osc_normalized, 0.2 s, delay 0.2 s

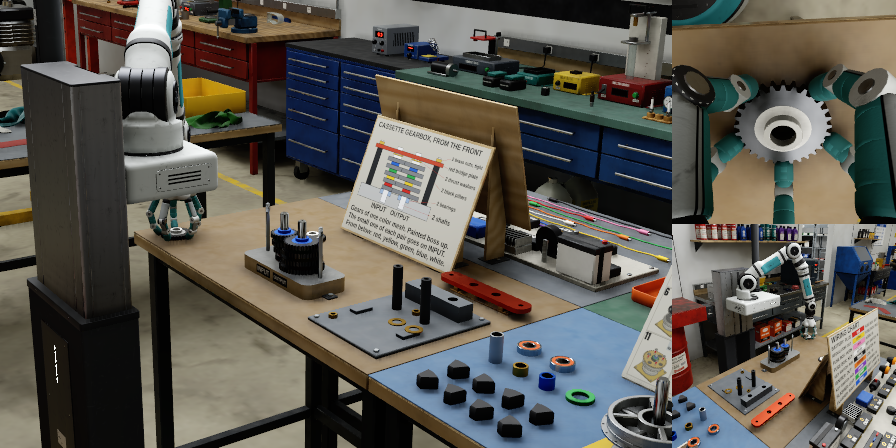R 312 386 7, 0 0 -100, 84 55 0, 71, tips 0 -45 147, 42 -14 147, 25 35 147, -25 35 146, -42 -14 146. Base. Camera -803 -1834 817, 56 77 -31, 81 -59 2

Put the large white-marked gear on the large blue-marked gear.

[0.000, 0.000, 0.000, 0.000, 0.000, 0.000, 0.35, 0.000, 0.142, -0.060, -0.183, 0.060, -0.103, -0.108, -0.154, -0.102, 0.113, -0.159, -0.098, 0.185, 0.066, -0.102, 0.000, 0.000, 0.000]
